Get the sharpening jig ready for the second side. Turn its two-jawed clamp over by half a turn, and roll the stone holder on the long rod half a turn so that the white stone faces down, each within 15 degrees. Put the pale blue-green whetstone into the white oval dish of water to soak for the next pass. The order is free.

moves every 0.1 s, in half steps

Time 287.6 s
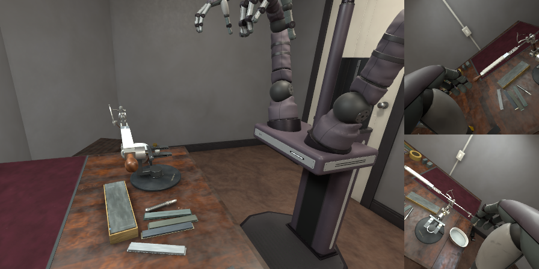C520 R511475498500600500406500466114t515476637i521609641m504609641r487610636l472611618e597456568 L538487392500600500594500534114t515524637i521391641m504391641r487390636l472389618e650456421

R503498501 L503498501
Lm500502500
Li498500500m500520499r500512501l500503502
Li496500500m500552482r501549491l498528508
Li495500500m502564459r502570464l501567494
Li496500500m503547445r503557438l505574459
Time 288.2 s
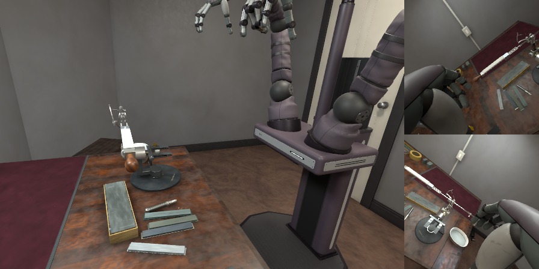C520 R511475498500600500406500466114t515476637i521609641m504609641r487610636l472611618e597456568 L538487392500600500594500534092t515525637i517391641m504445620r489443623l471426626e650456421

Lr502526453l506542441
Lr502505475l504510458
Lm500501495r501500491l502499484
Lt500499500i500501500m500500498l501499493
L492504497501500502500t500489502i500512500
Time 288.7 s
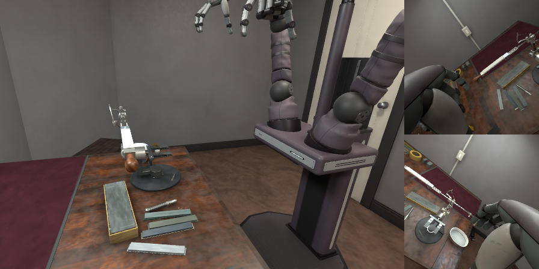C520 R511475498500600500406500466114t515476637i521609641m504609641r487610636l472611618e597456568 L538487392500600500594500534082t515525637i515391641m507465580r491468571l478469565e650456421

L479512490502500504500t500486502i500512500
L452530475504500509500t500485502i500512500
L422548458506500513500i500512500
L397564446511500517500i500512500
L380574437512500519500i500511500
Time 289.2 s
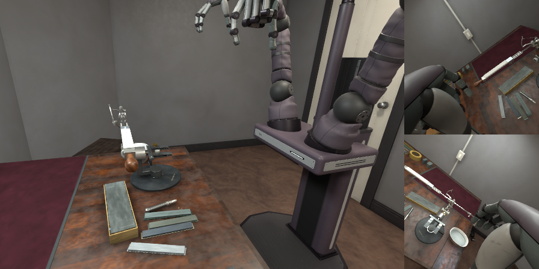C520 R511475498500600500406500466114t515476637i521609641m504609641r487610636l472611618e597456568 L527493387495600503594504534052t515506642i515412641m507465580r491468570l478468562e642456418

L373580433512500521500t500496498i500505500
L370582430512500523500t500491499i500503500
L370582430512500523500t500490501i501512499m500500498r500500498l500500499
L370582430512500523500t500497500i500501500m499500500r500500499l500500501
L370582430512500523500t500490500i500509499m500500499r500500499l500500499
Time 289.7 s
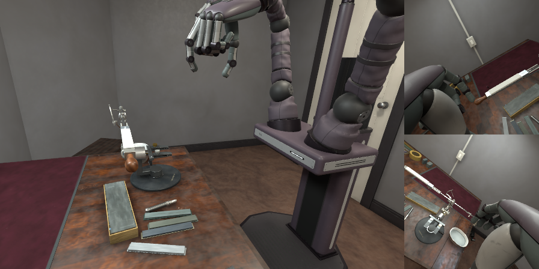C520 R511475498500600500406500466114t515476637i521609641m504609641r487610636l472611618e597456568 L501509373481598512593514534038t515497640i516424640m506465579r491468569l478468562e621460410

L368584431512500523500t500500499i500494500m500500501r500500501l500500501
L371590437512500519500i500495500
L373600447513498513500
L386608463513498503500
L405610484513498494500
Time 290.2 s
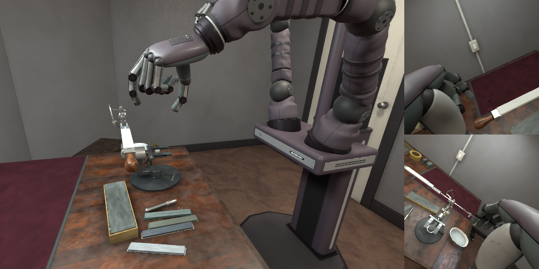C520 R511475498500600500406500466114t515476637i521609641m504609641r487610636l472611618e598456568 L475527361472594520591520535040t515497639i515419640m506465580r491468570l478468563e596475400

L430596499510498488500
L453574508505500488500
L472546507503500492500
hold
hold
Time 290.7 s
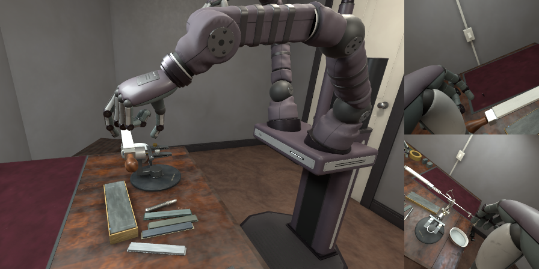C520 R511475498500600500406500466114t515476637i521609641m504609641r487610636l472611618e598456568 L465542361478594524592512537040t515497639i515418640m506465580r491468570l478468563e583487398

hold
hold
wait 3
L504496503
hold
hold
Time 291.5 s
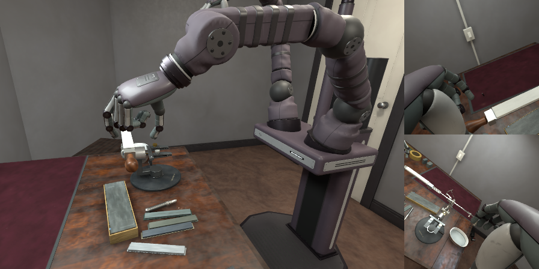C520 R511475498500600500406500466114t515476637i521609641m504609641r487610636l472611618e598456568 L465542361478594524592512537040t515497639i515418640m506465580r491468570l478468563e583487398

hold
L502500504i500501500
L496508504501500497500t500496500i500505500
L490520507502500495500
L482538509503500492500i500505500
L479550512503500492500i500505500
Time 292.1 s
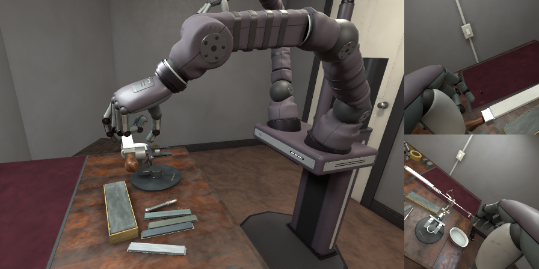C520 R511475498500600500406500466114t515476637i521609641m504609641r487610636l472611618e598456568 L463546362481595525593509537033t515493639i515424640m506465580r491468570l478468563e581489399

L481556516
L486554516t500498500i500504500
L491542513t500497500i500504500
L495530509t500496500i500504500
L499518507t500497500i500504500
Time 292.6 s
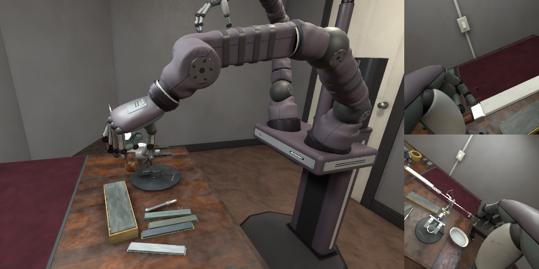C520 R511475498500600500406500466114t515476637i521609641m504609641r487610636l472611618e598456568 L460555365482595526593507537026t515489639i515431640m506465580r491468570l478468563e577493399

Lt500497500i500504500
Lt500497500i500504500
Lt500497500i500504500
Lt500496500i500504500
Lt500496500i500504500
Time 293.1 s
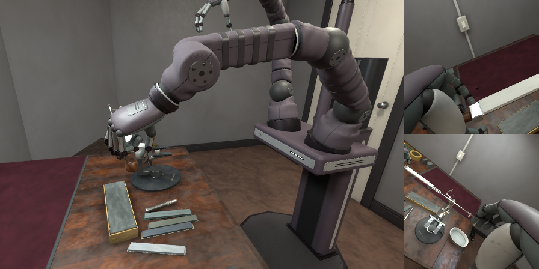C520 R511475498500600500406500466114t515476637i521609641m504609641r487610636l472611618e598456568 L460556365482595526593507537018t516484639i515437640m506465580r491468570l478468563e577494399

Lt500495500i500504500
Lt500496500i500499500
Lt500496500
Lt500496500
Lt499496500
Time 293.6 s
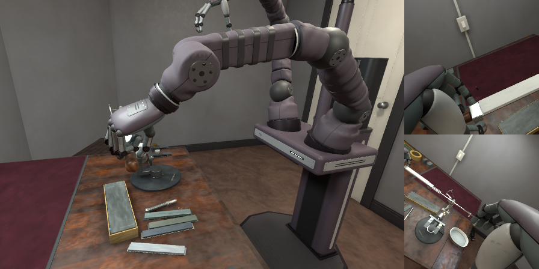C520 R511475498500600500406500466114t515476637i521609641m504609641r487610636l472611618e598456568 L460556365482595526593507537012t516478639i515437641m506465580r491468570l478468563e577494399

Lt499496500
L503498501496502511500t500496500
L505498502492502524500t500499500
L511500504485502541500t501491498i501510497m500500499r500500499l500500499
L514502506480500554500t502478493i502524491m500500496r500500497l500500497
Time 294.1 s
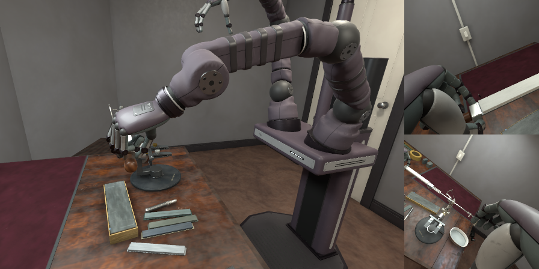C520 R511475498500600500406500466114t515476637i521609641m504609641r487610636l472611618e598456568 L460556365470593521591522535008t515475639i516439640m506465579r491468569l478468562e581490398

L519506506477500562500t503464486i504535482r500500496
L519506506476500568500t503462484i505538479m500500496r500500496l500499497
L518506505474500569500t504462484i506540478m500500496r500499496l500499497e579540403
L516506505473500571500t503463485m500500496r500499496l500499497e568568397
L513504505474500573500t503464485m500500496r500499497l500499497
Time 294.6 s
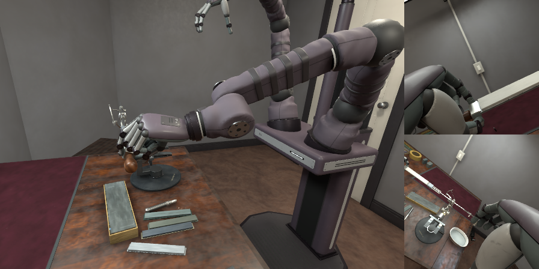C520 R511475498500600500406500466114t515476637i521609641m504609641r487610636l472611618e598456568 L461557365432574506572564526005t516471638i515438640m507465572r491467563l478467557e596491384

L513506505475500575500i506541477m500500496r500499497l500499497
L513506503476502574500
L511508504476502574500m500499497r500499497l500499497
L511508504475502575500
L508510503475502575500m500499498r500498498l500499498
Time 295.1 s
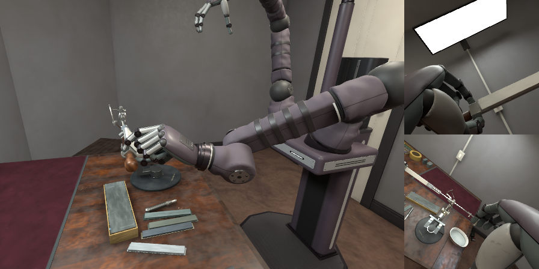C520 R511475498500600500406500466114t515476637i521609641m504609641r487610636l472611618e598456568 L461557365406534496534594511006t516472639i515438640m507464567r491465558l478466553e600512370

L508510503475502575500m500498498l499499499
L506512504475502575500
L504514504475502572500
L503514505476502568500
L503512505480502554500
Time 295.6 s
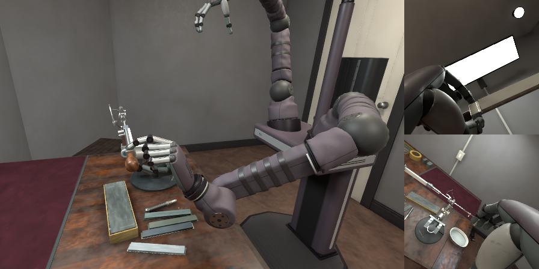C520 R511475498500600500406500466114t515476637i521609641m504609641r487610636l472611618e598456568 L461557365401487495487599494007t516472639i515438640m507462566r491464558l477465552e592539370

L503508505485502541500
L503504505
L503500505495500513500
hold
hold
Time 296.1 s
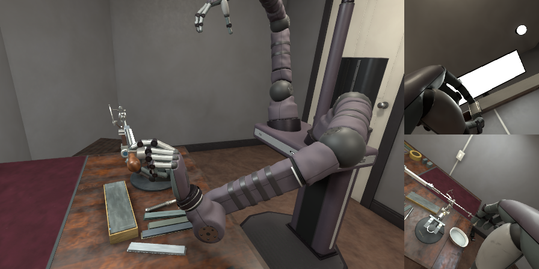C520 R511475498500600500406500466114t515476637i521609641m504609641r487610636l472611618e598456568 L461558365404473497474596488007t516472639i515438640m507462566r491464558l477465552e586550374

hold
hold
hold
hold
L503494501
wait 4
Lt501481494i503523491
Lt499500500i500501500
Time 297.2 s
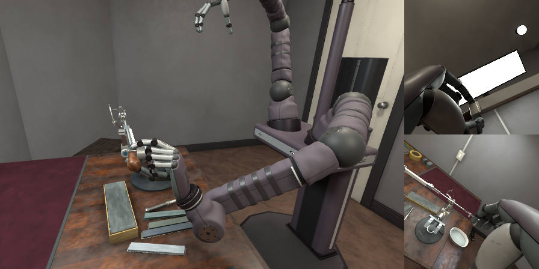C520 R511475498500600500406500466114t515476637i521609641m504609641r487610636l472611618e598456568 L461558365404473497474596488007t516472639i516438640m507462566r491464558l477465552e586550374

Lt500502500i500498500
Lt500503500i499495500
Lt500511500i500489500m500501503r500501503l500501503
L501498502t500514500m500501507r500502506l501503506
Li500496500m500501507r500502506l501503507
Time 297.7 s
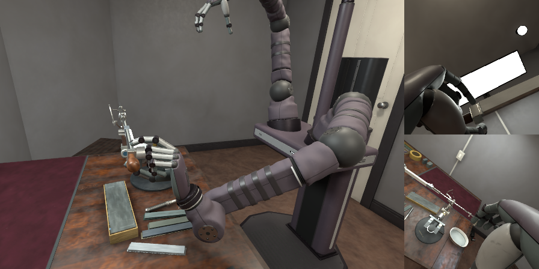C520 R511475498500600500406500466114t515476637i521609641m504609641r487610636l472611618e598456568 L461557365404473497473596488024t516485639i515428641m507463569r491465561l477466555e586550374

Lt500504500m500500507r500501507l501501506
L501496502503500492500t500499500m500501506r500502506l500501504e513492489
L503492501508500480500i500501500m500501506
L504486500515500459500r500501502l500500502
L503482501524500439500r500500501l500500501
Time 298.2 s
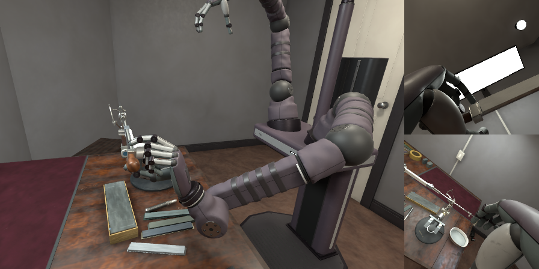C520 R511475498500600500406500466114t515476637i521609641m504609641r487610636l472611618e598456568 L461557365402481496482598492027t515488639i515429641m506465579r491468569l478468562e589546371

L504478503528500421500
L503480505531500413500
L501480506531500409500
L498484505533500408500
L496482504534500407500
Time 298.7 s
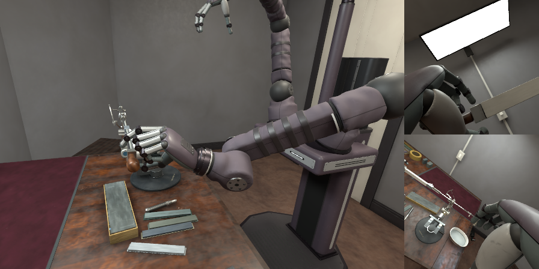C520 R511475498500600500406500466114t515476637i521609641m504609641r487610636l472611618e598456568 L460557364407537497536592513026t515488639i515429641m506464580r491468570l478468563e601514369

L495484503534500407500
L495482503534498410500
L495480503531498418500
L493476504529500423500
L491474500530500425500
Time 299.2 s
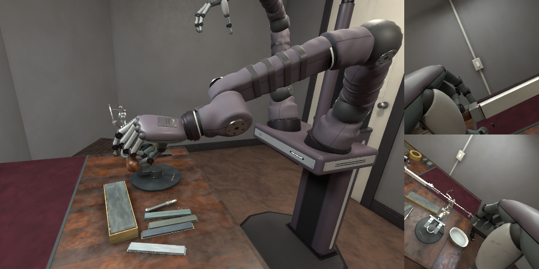C520 R511475498500600500406500466114t515476637i521609641m504609641r487610636l472611618e598456568 L460558365443581511580552531026t515488639i515429641m506464580r491468570l478468563e593489387

L488476499529500423500
L491482500523498433500
L496488500516498447500
L500494500508498467500
hold
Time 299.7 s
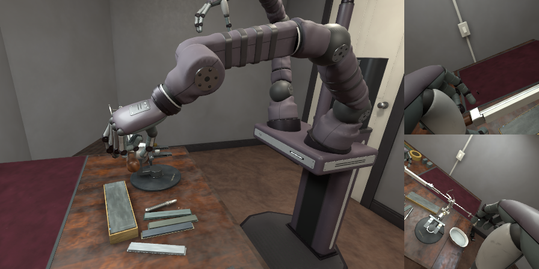C520 R511475498500600500406500466114t515476637i521609641m504609641r487610636l472611618e598456568 L460556365479594526593510536026t515488639i515429641m506464580r491468570l478468563e577492400

hold
hold
hold
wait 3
L504500498
hold
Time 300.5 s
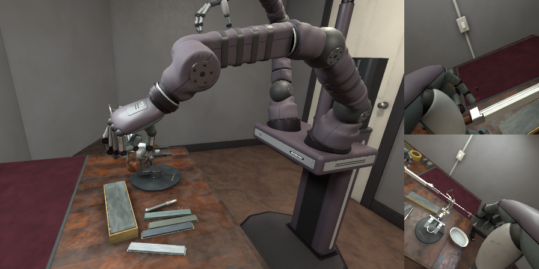C520 R511475498500600500406500466114t515476637i521609641m504609641r487610636l472611618e598456568 L460556365482595526593507536026t515488639i515429641m506464580r491468570l478468563e576493401

hold
hold
hold
Lt500496500i500505500
hold
Lt500496500i500505500
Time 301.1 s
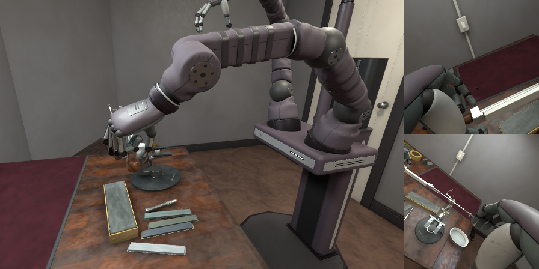C520 R511475498500600500406500466114t515476637i521609641m504609641r487610636l472611618e598456568 L460556365482595526593507536021t516484639i515433641m506464580r491468570l478468563e576493401

Lt500497500i500505500
Lt500497500i500505500
Lt500497500i500505500
Lt500496500i500505500
Lt499496500i499505500
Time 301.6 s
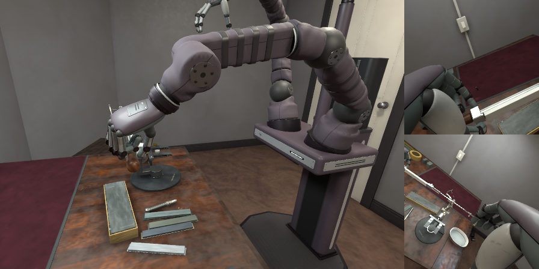C520 R511475498500600500406500466114t515476637i521609641m504609641r487610636l472611618e598456568 L460556365482595526593507536012t516479639i515441641m507465580r491468570l478468563e576493401

Lt499496501i499505500
Lt500496501i500505500
Lt500496500i500506500
Lt500500499i500506500
Lt501486496i502514494m500500499r500500499l500500499
Lt503470490i505527484m500500496r500500496l500499497
